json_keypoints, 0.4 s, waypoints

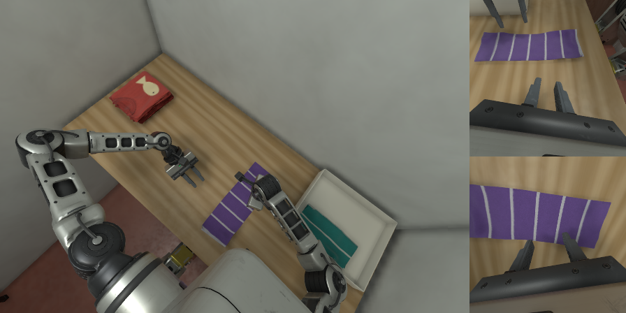R 412 45 856, 1 5 -100, 94 34 3, 57. L 319 245 857, -1 -74 -68, -97 18 -18, 27. Base. Camera 224 61 1653, 31 16 -94, 63 -77 8
{"right": {"points": [411.0, 38.8, 975.6, 376.1, 31.8, 854.7, 448.8, 57.8, 856.9]}, "left": {"points": [319.9, 333.0, 938.5, 295.7, 248.9, 853.1, 341.3, 240.5, 861.5]}, "base": [0.0, 0.0, 0.000]}

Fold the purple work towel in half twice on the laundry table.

{"right": {"points": [383.5, 63.5, 969.3, 343.5, 61.9, 849.1, 424.5, 68.1, 849.5]}, "left": {"points": [328.3, 363.8, 906.5, 302.2, 264.3, 839.9, 352.2, 262.1, 842.5]}}
